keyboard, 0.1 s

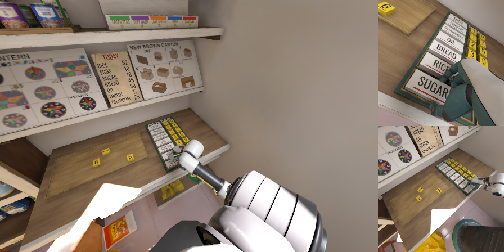R -72 631 435, -16 99 -6, -48 -2 87, 28, tips 15 18 124, 15 78 125, 7 45 63, -10 43 56, -22 42 51. Base. Head -45 40. Camera 660, 0 65 76, 100 0 0

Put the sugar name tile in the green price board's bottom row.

> r1 z2
